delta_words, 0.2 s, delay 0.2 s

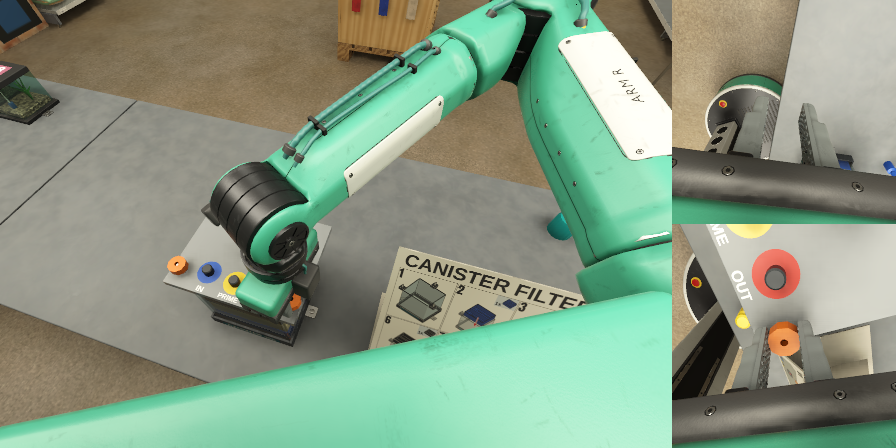R -65 438 166, 0 100 -1, 41 1 91, 25. L -559 320 173, 0 100 -1, 30 1 95, 28. Base. Camera 637, 0 83 56, 100 0 0

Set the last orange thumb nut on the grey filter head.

R right 1 down 1 away 1 tipaway 1 cw 53 tipright 1 close 6 L right 0 B500500500
